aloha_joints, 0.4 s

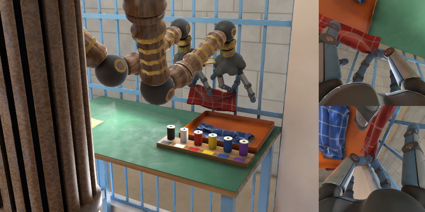R joints -31 27 39 94 -13 -91 15, 800 -214 163, 41 0 -91, 82 -43 37, 0, tips 0 -11 177, 124 0 174, 0 8 174, -115 0 177. L joints -55 37 48 83 -29 -83 -22, 798 -24 165, 41 0 -91, -82 43 -37, 0, tips 0 11 178, 116 0 177, 0 -7 174, -116 0 177. Torso joints 515. Base. Camera -651 -724 618, 81 49 -33, 51 -86 -2
[-0.951, 0.648, 0.841, 1.455, -0.514, -1.457, -0.388, 0.00, 0.000, 0.011, 0.178, 0.116, 0.000, 0.177, 0.000, -0.007, 0.174, -0.116, 0.000, 0.177, -0.541, 0.476, 0.675, 1.634, -0.232, -1.582, 0.254, 0.00, 0.000, -0.011, 0.177, 0.124, 0.000, 0.174, 0.000, 0.008, 0.174, -0.115, 0.000, 0.177, 0.515, 0.000, 0.000, 0.000]

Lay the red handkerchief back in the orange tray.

[-0.944, 0.716, 0.793, 1.315, -0.566, -1.391, -0.295, 0.00, 0.000, -0.010, 0.163, 0.116, 0.000, 0.177, 0.000, 0.018, 0.155, -0.115, 0.000, 0.177, -0.442, 0.506, 0.681, 1.588, -0.214, -1.556, 0.158, 0.00, 0.000, 0.010, 0.162, 0.130, 0.000, 0.171, 0.000, -0.018, 0.155, -0.115, 0.000, 0.177, 0.515, 0.000, 0.000, 0.000]
